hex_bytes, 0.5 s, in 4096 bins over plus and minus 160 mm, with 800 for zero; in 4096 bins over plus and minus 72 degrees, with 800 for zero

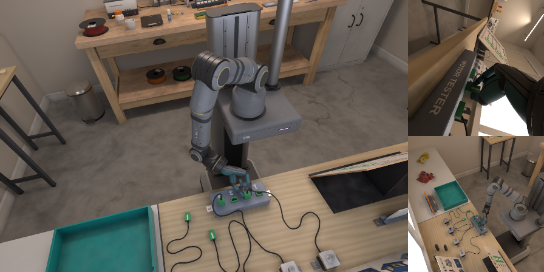R 94 731 401, 26 48 -83, 96 -17 21, 4, tips 5 30 102, 12 56 106, 6 38 52. Base. Camera 783, -5 73 68, 100 7 0

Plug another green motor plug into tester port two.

7BE8367A382881879BE327966EA85C7BA980887800800800800800800
